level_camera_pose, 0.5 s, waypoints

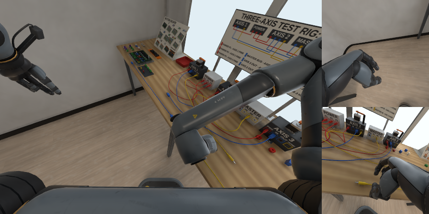R 164 481 173, -10 97 23, 98 5 19, 12, tips 17 27 107, 26 66 109, 6 43 75, -13 40 66. L -398 273 299, 25 97 -2, 88 -23 -42, 20, tips 16 -28 124, 25 -65 124, 6 -65 124, -13 -41 66. Base. Camera 557, 0 78 62, 100 0 0
R541620293490597523598505519012t500500500i500500500m500500500r500500500 L400568325525597498588477458020t500500500i500500500m500500500r500500500 B500500500

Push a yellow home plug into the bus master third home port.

R539624295490597523598505519011t501500500 Li500499500m500499500
